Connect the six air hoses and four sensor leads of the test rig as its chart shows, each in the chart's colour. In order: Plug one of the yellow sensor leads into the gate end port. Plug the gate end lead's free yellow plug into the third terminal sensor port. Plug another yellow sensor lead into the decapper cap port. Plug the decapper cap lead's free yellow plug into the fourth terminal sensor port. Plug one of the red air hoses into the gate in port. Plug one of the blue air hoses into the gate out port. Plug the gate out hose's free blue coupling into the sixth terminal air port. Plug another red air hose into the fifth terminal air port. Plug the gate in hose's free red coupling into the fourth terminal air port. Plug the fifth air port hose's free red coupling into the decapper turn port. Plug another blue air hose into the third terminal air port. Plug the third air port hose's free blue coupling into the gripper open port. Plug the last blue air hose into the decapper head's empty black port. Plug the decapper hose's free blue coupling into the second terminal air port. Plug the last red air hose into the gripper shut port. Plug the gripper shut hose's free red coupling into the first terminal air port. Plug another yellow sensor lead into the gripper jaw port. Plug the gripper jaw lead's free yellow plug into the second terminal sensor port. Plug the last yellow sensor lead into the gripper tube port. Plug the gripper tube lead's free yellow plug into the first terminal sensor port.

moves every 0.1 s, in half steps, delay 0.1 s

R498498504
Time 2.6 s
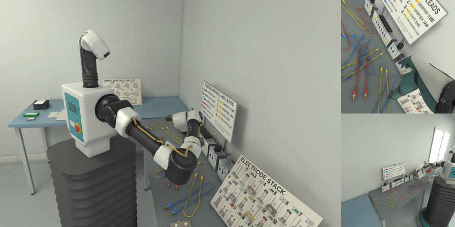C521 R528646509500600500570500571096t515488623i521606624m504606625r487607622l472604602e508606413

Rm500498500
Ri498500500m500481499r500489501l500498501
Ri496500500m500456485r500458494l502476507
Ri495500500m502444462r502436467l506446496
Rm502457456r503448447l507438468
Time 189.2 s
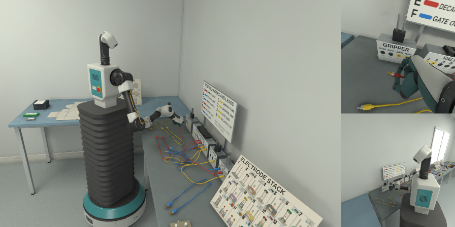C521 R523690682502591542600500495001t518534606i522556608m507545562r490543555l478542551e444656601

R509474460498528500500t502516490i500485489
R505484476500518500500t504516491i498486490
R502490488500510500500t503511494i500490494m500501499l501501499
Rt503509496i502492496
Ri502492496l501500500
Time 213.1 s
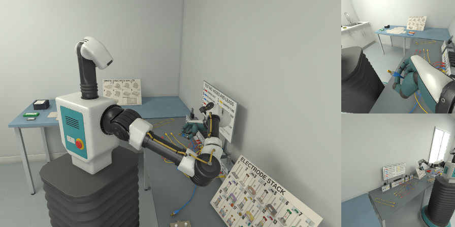C521 R519622505437576482469496595000t519535605i519557607m506545562r490543556l478542551e531614422

R518384545506534502500
R518384543508536502500
R519382541510538500500
R519380539512540500500
R519380535514542502500
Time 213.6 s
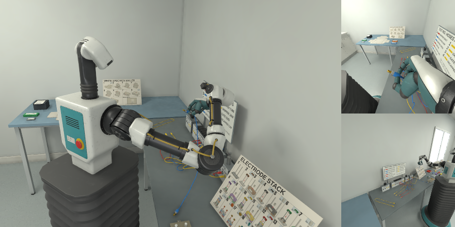C521 R524594516436576507499490599000t519535605i519557607m506545562r490543556l478542551e535608429

R519380531516544501500
R521380525520544501500
R523378521524546501500
R523380519528546501500
R521380519530546503500
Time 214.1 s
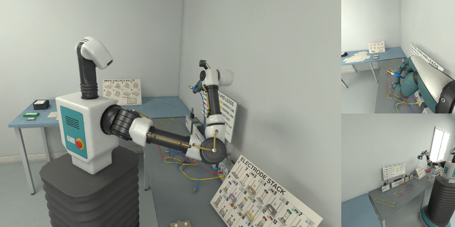C521 R530565524444571543535473590000t519535605i519557607m506545562r490543556l478542551e537602432

R521382521536542505500
R519386523540538505500
R517398523540532505500
R515408521538526505500
R511428520532518505500
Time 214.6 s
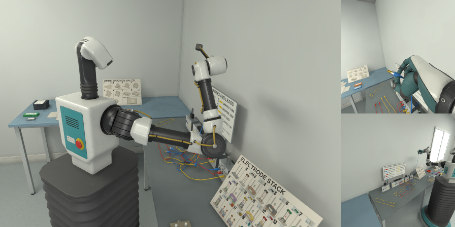C521 R536539530460550577560451564000t519535605i519557607m506545562r490543556l478542551e538602445

R507444516526514503500
R502464510516510501500
R500480504510506500500
R496492502
R496496500
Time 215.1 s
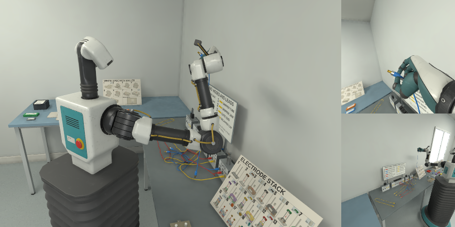C521 R538531532465539585565444552000t519535605i519557607m506545562r490543556l478542551e538604452

hold
hold
hold
hold
hold
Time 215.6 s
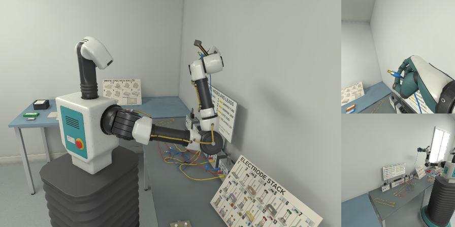C521 R538531532465539585565444552000t519535605i519557607m506545562r490543556l478542551e538604452

R494496502
hold
hold
hold
hold
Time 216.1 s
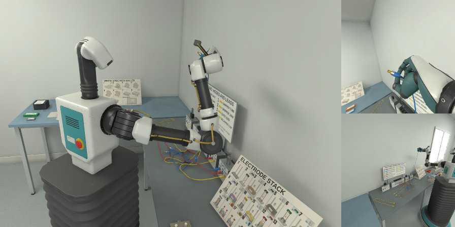C521 R538531532465539585565444552000t519535605i519557607m506545562r490543556l478542551e538604453

hold
hold
R496496500
hold
hold
